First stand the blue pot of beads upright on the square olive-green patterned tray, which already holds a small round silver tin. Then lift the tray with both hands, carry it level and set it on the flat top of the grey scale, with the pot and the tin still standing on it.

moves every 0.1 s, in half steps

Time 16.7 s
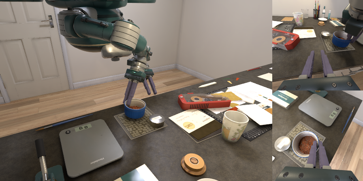C527 R488594405470582451414500551007e491521386 L519597433526548416408485463022e496562538

hold
hold
R501504498
R501512496
R501520496
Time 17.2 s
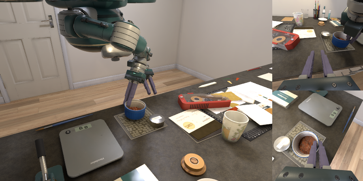C527 R488596404470582451414500552007e490522386 L519597433526548416408486463022e496562538

R501524496
R501522496
R501514498
R500508500500500500500
R498506499501500503521
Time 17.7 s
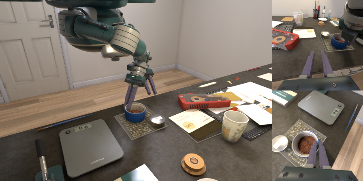C527 R489600404471582451414501552007e490524387 L519597433526548416408486463022e496562538

hold
hold
hold
hold
hold
R502498501
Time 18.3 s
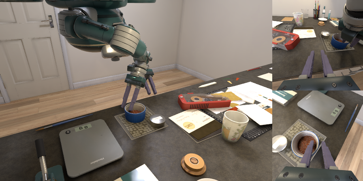C527 R488600404470582451414499551028e490525387 L519597433526548416408486463022e496562538

R503492503
R504484506
R507472511
R508460513501502498540 L499500497
R506450508502504494540 L496502488
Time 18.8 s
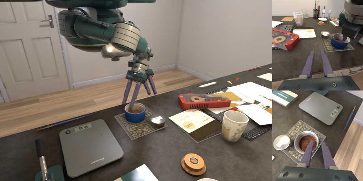C527 R489596405470582451414499552028e491522387 L519597433526548416408486463022e496562538

R498446493508510488540 L492502474
R486450468517520476540 L488502462
R474462447527532465535 L487502458
R468490438533540460500e359468380 L490502463
R468516438535540465500 L491502471
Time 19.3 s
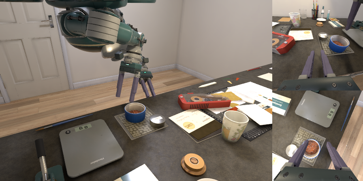C527 R486585397482594471427508568070e473513367 L517597425526548416408485463022e495565531

R469546443534538469500 L490502473
R471570443533538471500 L488502466
R473572450526530479500 L486502461
R481556464520522486500 L490502463
R490532480511512491500 L494502475
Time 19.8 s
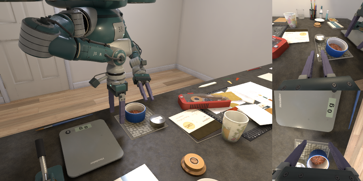C527 R480599385498600498449501586078e438518357 L514598417526548416408486463022e494568523

R497514490
hold
hold
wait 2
L500500500
R499500502
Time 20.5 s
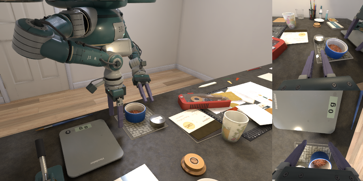C527 R479601384500600500451500587078e436519357 L514598415526548416408486463022e494569521

hold
R499500502
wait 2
R502508501 L501508498
R504516499500502500500 L501516498
R504526499 L503528497
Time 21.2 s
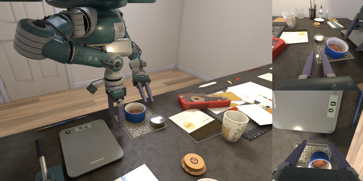C527 R480602384500600500451500587078e437519357 L514599415526548416408486463022e494569521

R503532497 L503532497
R503530499 L503532499
R501526498 L500526500
R500516500 L500518500
R500510500 L500512500
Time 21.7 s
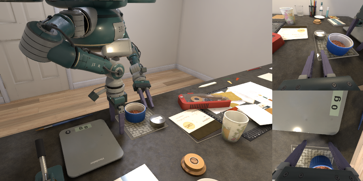C527 R480608384500600500452500588077e440520357 L514606415526547416408486463022e492570520

hold
R500508500
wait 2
R503504503 L498506499
R505502504 L494502498
R511502506 L491502495
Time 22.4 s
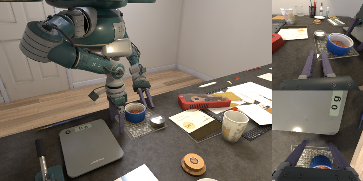C527 R480608384500600500452500588077e441521357 L514606415527547416408486463022e492570520

R514500509 L487502494
R514502509 L486502491
R510500508 L483502488
R510500508 L485500489
R511498510 L483498488
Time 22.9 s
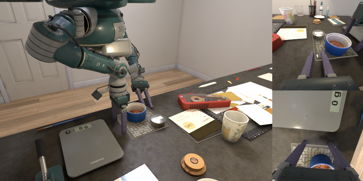C527 R482608385499600499452500588078e444521357 L513606414528548417409487462024e490571519

R513492511 L483494488e496504492
R513486511 L485486489e499502496
R513478511 L485478489497506503507e505498498
R512472508 L486468487
R512468508 L486466487
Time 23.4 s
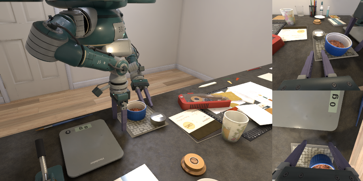C527 R482605386498600499452500588078e444520357 L513603414529549418409488461025e490571518

R512468508 L483466488
R512470508 L483468488
R514474509 L485472489
L486480487
hold
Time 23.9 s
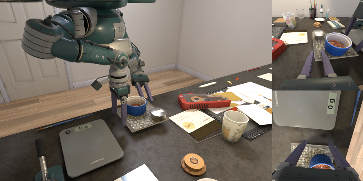C527 R482600386498600499452500588078e442519357 L513598414529549418409488461025e492570519

hold
hold
R512488508 L484486486
R511482506 L484478486494506504500
R509484505504500495500 L483478482494508504500
R506490502504504495500 L482486477494510504500
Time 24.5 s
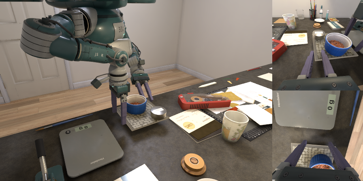C527 R482598385498600499453500588078e441518357 L513596414528549418409488461025e493570518

R501494498504508495500 L479490468495514502500
R496494492502510494500 L478492461495518502500
R493496489502512494500 L476494454497520503500
R490496486503516492500 L473494449496522505500
R484496484504518493500 L468492445494524504500
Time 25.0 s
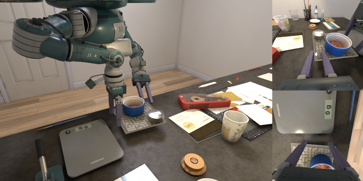C527 R479598383497600498460500592078e434518357 L512596408521550416406488469025e498567513

R481494481502520494500 L463492441494528504500
R477496481502520494500 L460492438494530504500e543464449
R475496481502522494500 L458492437496530505500e545454442
R471496480502522494500 L454492438497528503500e540450438
R470494481502520494500e438506521 L449492440497528503500
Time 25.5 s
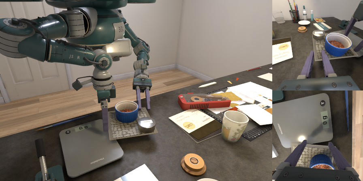C527 R469598376497600499479500598078e422519360 L507596394504549413401487489025e508559502

R466496482502520494500 L444492443497528503500
R465496484502520494500 L442492446496526505500e516450434
R465496484500518494500 L438492451496524505500
R465496484500514494500 L437492455497522503500
R463496485500512494500 L433492460497518503500
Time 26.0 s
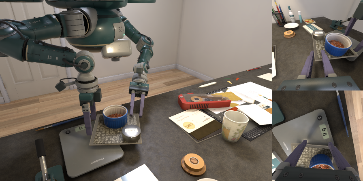C527 R458598371497600500495500600078e407519366 L498596383489549414401487505025e511549488

R462496487500510494500e448502539 L431492466499516504500
R464496488e450500540 L431494472
R468498489e457500538 L434494477
R470498490 L434492482496506505500
R474498491 L437492485
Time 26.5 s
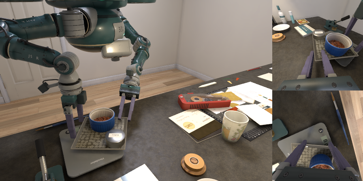C527 R446598368498600500500500600078e396519375 L487596378486550414401487509025e505550481

R481496494 L445492488
R487498495 L453492488
R496502499 L461498491
R502508501 L467502493
R508514503 L472508495
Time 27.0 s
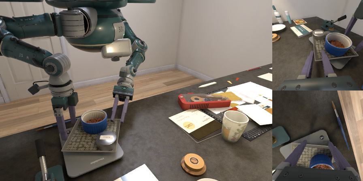C527 R441599366497600500500500600078e393517379 L481597376485549414401487509025e502553480

R512516502 L476510496
R514516503 L480512495
R512514502 L482510496
R508512501 L484506497
R506508500 L488502498
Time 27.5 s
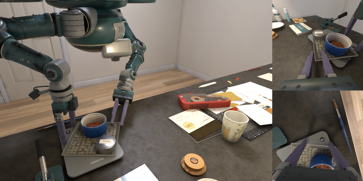C527 R440602366498600500500500600078e393518378 L481600376485549414401487510024e500553479

R502502501e495506509 L492498497
R498498499e489504513 L498496499
R496496501 L503494499
R494494500 L506494500
R493490502 L506490500
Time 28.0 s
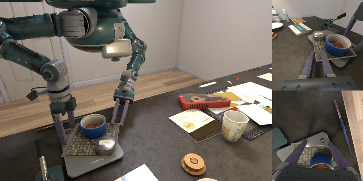C527 R439603366500600500500500600078e392518380 L481600376482548414402486512022e501552479

R494484500 L504484499
R494478500 L506478500
R492472499 L511476499
R483458501 L521468501
R472444501e478482541 L536460500
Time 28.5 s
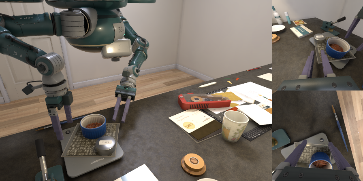C527 R438598366500600500500500600078e389515384 L483596376482548414402485512022e505549480

R470448500 L546456501
R478462501 L549460500
R487480500 L542468500
L530478500
L515488499
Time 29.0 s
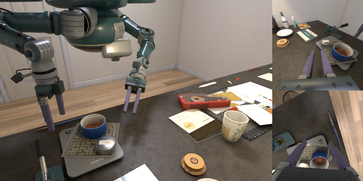C527 R432588366500600500500500600078e385512391 L493586376482548414402485512022e512537479

hold
hold
hold
hold
hold
R499500497
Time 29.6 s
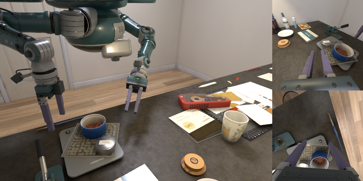C527 R432588366500600500500500600078e385512391 L494586376482548414402486512022e512536479

hold
hold
hold
hold
hold
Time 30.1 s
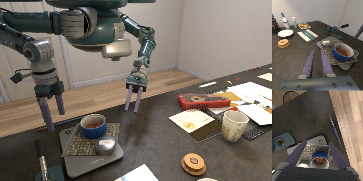C527 R432588366500600500500500600078e385512391 L494586376482548414402486512022e512536479

hold
hold
hold
hold
hold
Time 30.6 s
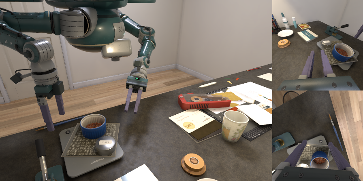C527 R432588366500600500500500600078e385512391 L494586376482548414402486512022e512536479

done
